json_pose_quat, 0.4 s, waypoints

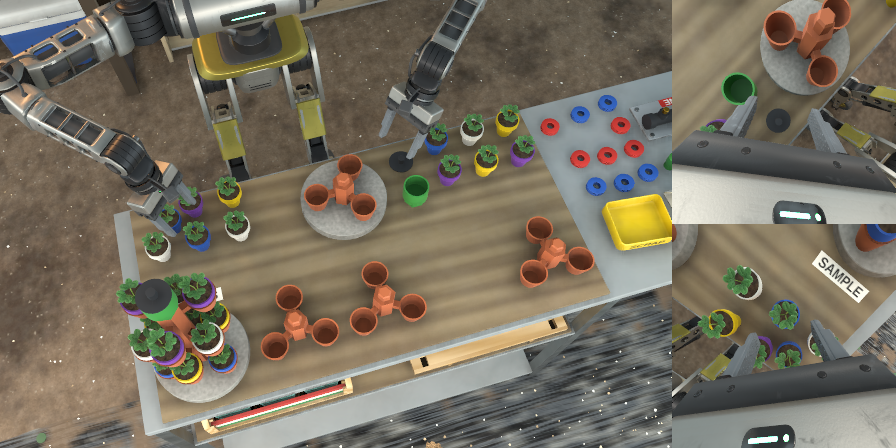R 432 -249 133, 20 24 -95, 76 -65 0, 72. L 395 248 138, 23 -39 -89, -87 -50 0, 72. Base. Camera 1114 -66 1325, -43 10 -90, 27 96 -3
{"right": {"position": [0.432, -0.249, 0.133], "rotation": [0.067, -0.897, -0.414, -0.142], "gripper": 0.072}, "left": {"position": [0.395, 0.248, 0.138], "rotation": [0.116, 0.842, -0.487, 0.202], "gripper": 0.072}, "base": [0.000, 0.000, 0.000]}

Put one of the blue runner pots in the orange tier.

{"right": {"position": [0.449, -0.233, 0.112], "rotation": [0.067, -0.910, -0.375, -0.161]}, "left": {"position": [0.361, 0.359, 0.110], "rotation": [0.035, 0.863, -0.500, 0.062]}}
